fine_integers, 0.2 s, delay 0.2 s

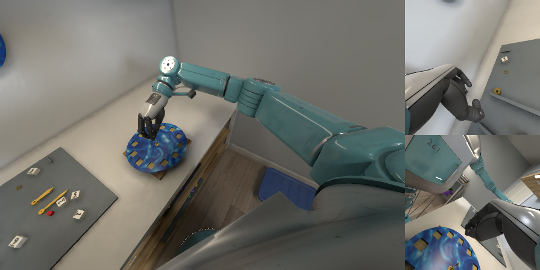R 486 -13 136, -24 33 -91, -53 74 41, 0, tips 15 41 124, 21 51 126, 4 49 125. L 527 569 124, 0 0 -100, -100 3 0, 22, tips 16 -21 106, 17 -73 108, 6 -44 74. Base. Head -27 51. Camera 165 -35 487, 55 -29 -78, -46 -89 0
48588,-1344,13599,9050,-28131,-6035,0,1471,4103,12418,2134,5069,12568,409,4921,12525,52683,56906,12416,21819,-22569,-11,2212,1615,-2097,10640,1688,-7253,10778,597,-4366,7426,0,0,0,-4757,8965

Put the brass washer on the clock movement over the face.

48488,-1289,13655,9061,-28130,-6039,0,1499,4444,12316,2093,4801,12467,422,4809,12454,52591,56959,12470,21838,-22574,-3,2191,1620,-2090,10642,1689,-7269,10784,598,-4367,7438,1696,-5994,-870,-4758,8965
